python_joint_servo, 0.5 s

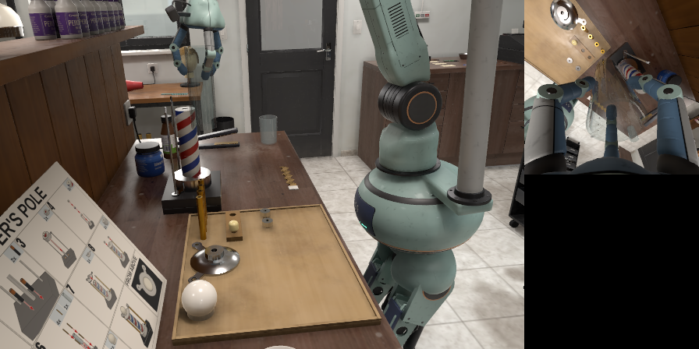R joints -7 11 79 -2 78 76, 505 52 365, 14 -1 -99, 35 -93 6, 53, tips 0 -35 146, 30 17 146, -30 17 146. Torso joints 314. Base. Camera 454 982 494, -8 -92 -39, -99 10 -3
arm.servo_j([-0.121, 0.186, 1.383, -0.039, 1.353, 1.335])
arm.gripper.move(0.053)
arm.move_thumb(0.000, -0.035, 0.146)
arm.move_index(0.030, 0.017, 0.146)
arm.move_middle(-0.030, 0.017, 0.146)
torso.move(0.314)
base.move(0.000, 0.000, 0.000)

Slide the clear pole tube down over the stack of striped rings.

arm.servo_j([0.080, 0.342, 0.993, 0.007, 1.579, 1.090])
arm.gripper.move(0.038)
arm.move_thumb(0.000, -0.020, 0.141)
arm.move_index(0.011, 0.006, 0.138)
arm.move_middle(-0.011, 0.007, 0.139)
